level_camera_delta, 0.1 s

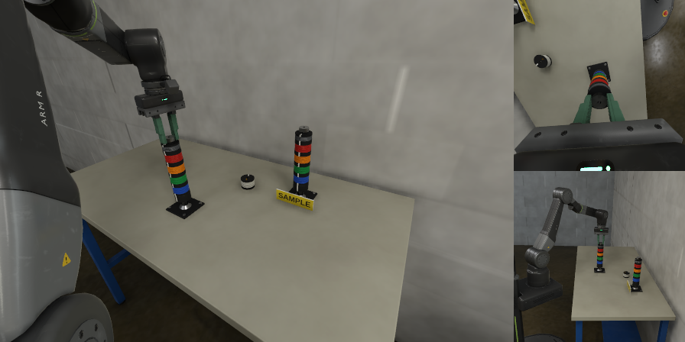R -255 234 626, 0 100 0, -66 0 -75, 27. Camera 481, -2 49 87, 100 4 0

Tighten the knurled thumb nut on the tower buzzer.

R500500500500501500473
